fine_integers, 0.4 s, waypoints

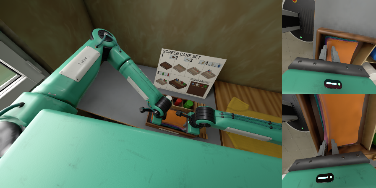R 313 -230 48, 0 1 -100, 100 -6 -1, 17. L 324 -43 48, -1 0 -100, 100 -7 -1, 17. Base. Head 12 57. Camera 123 12 656, 53 11 -84, 20 -98 0
31291,-23023,4814,-22839,-21440,-32,1659,32442,-4332,4809,-22901,-21372,76,1654,0,0,0,2018,10013

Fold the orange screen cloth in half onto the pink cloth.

31023,-22974,5493,-22850,-21448,-36,1659,32187,-4294,5421,-22914,-21381,74,1655,3,4,3,2005,10008
